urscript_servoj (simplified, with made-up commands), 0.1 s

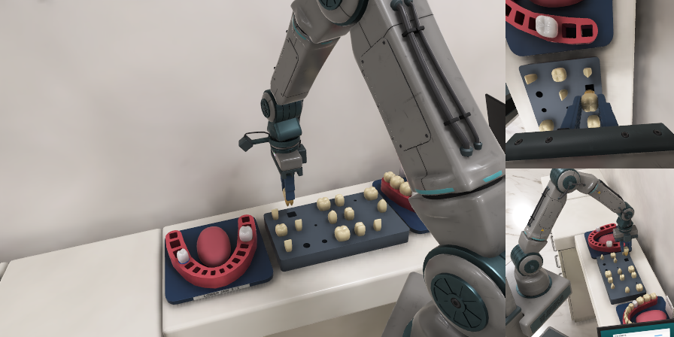R joints 26 31 -4 109 3 40 -78, 482 -236 109, 1 -1 -100, 72 -70 1, 25. Torso joints 531. Base. Camera 77 379 627, 54 -66 -52, -81 -58 -11
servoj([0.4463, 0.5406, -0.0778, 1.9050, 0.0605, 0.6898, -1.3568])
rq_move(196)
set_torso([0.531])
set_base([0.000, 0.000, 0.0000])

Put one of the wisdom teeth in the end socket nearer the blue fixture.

servoj([0.3363, 0.5257, -0.1243, 1.8472, 0.0860, 0.7667, -1.1228])
rq_move(255)
set_base([0.000, 0.000, 0.0001])
